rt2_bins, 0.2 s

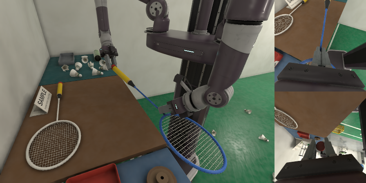R 279 -310 197, 25 67 -70, -94 1 -33, 30. L 304 88 141, 6 -75 -66, -99 4 -14, 6. Base. Camera 691 355 490, -58 -64 -50, -74 67 2

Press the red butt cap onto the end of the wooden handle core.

0 128 129 127 128 128 128 201 128 128 128 128 128 128 254 128 128 128
